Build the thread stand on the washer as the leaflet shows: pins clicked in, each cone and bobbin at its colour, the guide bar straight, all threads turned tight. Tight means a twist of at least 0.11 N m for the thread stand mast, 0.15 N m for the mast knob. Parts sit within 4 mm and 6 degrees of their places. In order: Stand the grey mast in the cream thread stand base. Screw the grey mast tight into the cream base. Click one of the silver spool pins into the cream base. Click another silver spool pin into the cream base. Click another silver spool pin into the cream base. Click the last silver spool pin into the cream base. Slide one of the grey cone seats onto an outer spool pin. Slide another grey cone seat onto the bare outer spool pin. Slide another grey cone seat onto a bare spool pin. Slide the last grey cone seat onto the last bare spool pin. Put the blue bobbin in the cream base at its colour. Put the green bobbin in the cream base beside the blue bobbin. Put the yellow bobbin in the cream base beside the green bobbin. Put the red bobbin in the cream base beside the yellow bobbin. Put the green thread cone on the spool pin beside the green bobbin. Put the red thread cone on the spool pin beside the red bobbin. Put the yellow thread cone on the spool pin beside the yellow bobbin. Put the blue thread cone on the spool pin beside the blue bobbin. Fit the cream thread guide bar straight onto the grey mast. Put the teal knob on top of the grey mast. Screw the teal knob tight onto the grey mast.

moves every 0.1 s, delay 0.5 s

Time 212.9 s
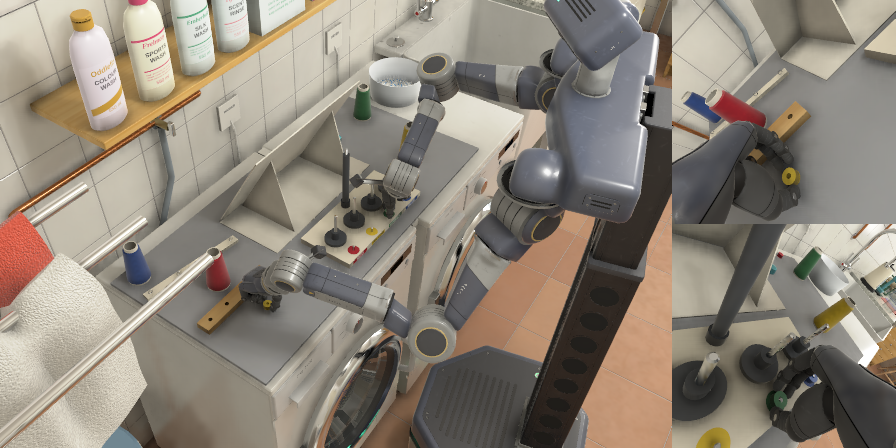C544 R540796572500600500504500600017t514530624i524563625m506562625r490543556l478542551e569721610 L466800498500600500570500428026t516473624i524432625m506433625r490460566l479461559e553764451

Rl501499504
R501500500r500500504l500500503
Rr500500502l500500502
Rr500500502
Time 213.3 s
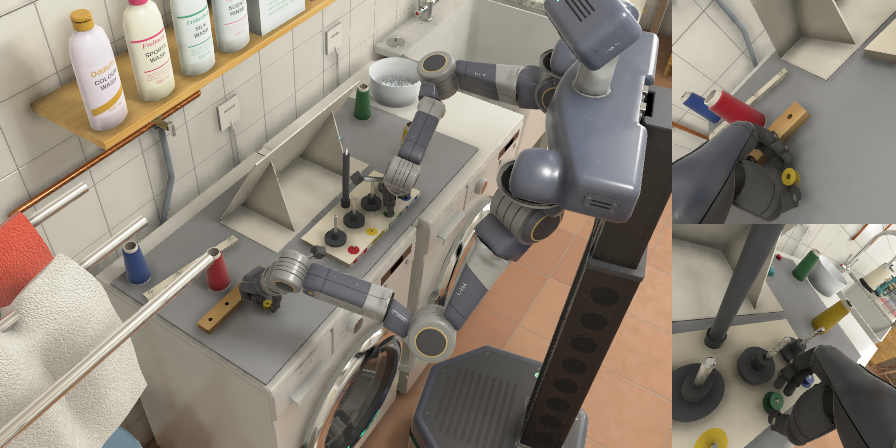C544 R540793572500600500504500600024t514527624i524566625m506565625r490543556l478542551e569720611 L466800498500600500570500428028t515475624i524431625m506431625r490460566l479461559e553764451

hold
R507496504500498500500t500498500i499503500m500503500r500500502l500500501 Lt500495500i500504500m500504500
R516488511500494500500r500499501e507485516 L502500500
R523481521500489501500i500502500e512468525 L502500500i500504500m500504500
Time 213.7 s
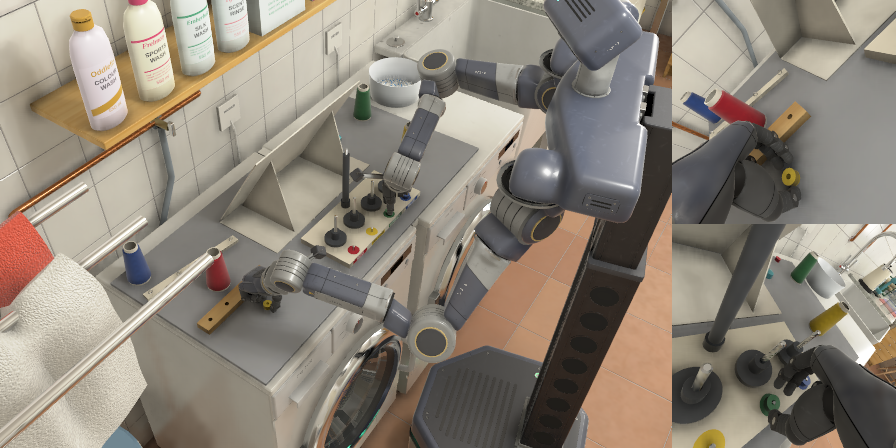C544 R540791572500600500504500600024t515527624i524566625m506566625r490541563l478540557e569719611 L466799498500600500570500428028t515475624i524431625m506431625r490460566l479461559e553764451

R526476530499484500500e522461534 Lt500496500i500504500m500504500
R525474538499481500500l501499501e535463540 Li500504500m500504500
R520475543500479500500e546463542 Lt500496500i500505500m500504500
R513478546500478500500 L501500501t500501500i500505500m500504500
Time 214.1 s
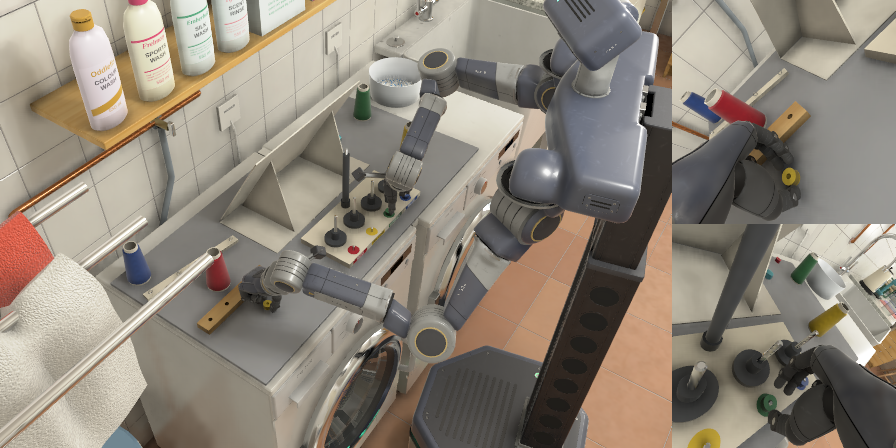C544 R542790573501600500502500600027t515526624i524568625m506567625r490541566l478540558e569719612 L466800498500600500570500428024t515472624i524433625m506433625r490460566l479461559e553764451

R507480547500478500500 Lt500499500i500501500m501500500
R504481548500478500500e577479531 Lt500493498i499502499m500501499r500500499
R501482549500478500500e583495524 Lt501488496i499503498m500503498r500500497l500500498
R499484545501480500500e575503515 L502497500t501485496i499506498m500505498
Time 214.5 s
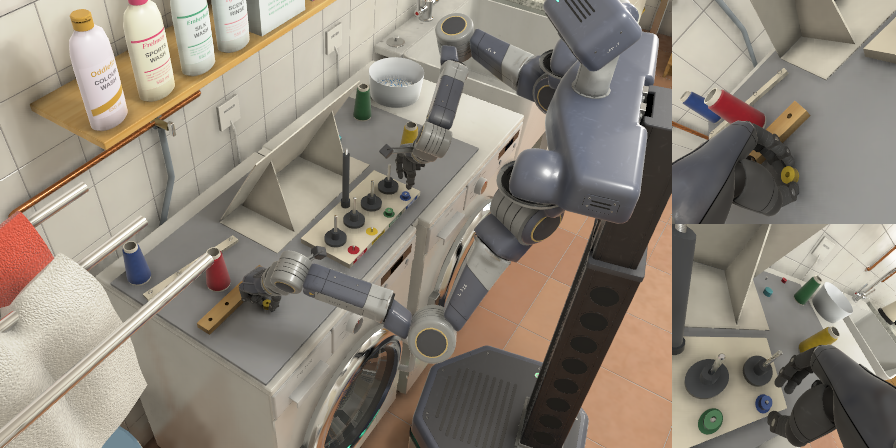C544 R552780587499600500476500597029t514525624i524569625m506569625r490540566l479539559e579704626 L466800498500600500570500428016t515469625i524438625m506438625r490460566l479461559e553764451

R498487536501484501500e557507506 L502491501t502488496r500500497l501500497
R498491526500488501500e537503500 L507487504500497500500m500506498r500500497
R499494516500493500500e521498499 L516487510500493500500t501491497m499505498r500500497l501499498
R500497508500497500500 L527488517500489500500t501493498i499505498m499504498r500500497l500500498
